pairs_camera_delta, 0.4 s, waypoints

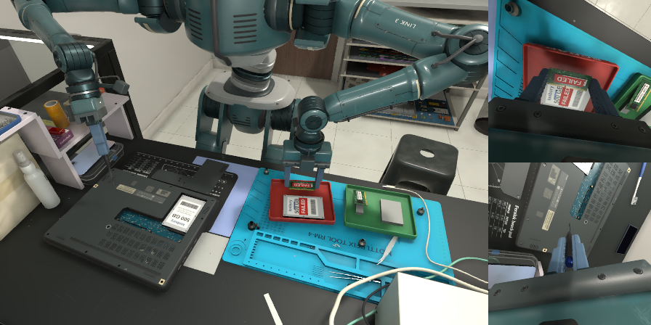R -335 -32 731, 16 94 32, 25 27 -93, 10. L 150 51 798, 2 75 67, 99 5 -9, 66. Base. Camera 625, -3 -74 -67

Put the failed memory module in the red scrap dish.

R: grip=-10 | L: position x=+1 y=+15 z=+18 grip=-9 | base forward=+0 left=+0 turn_left=+0.0
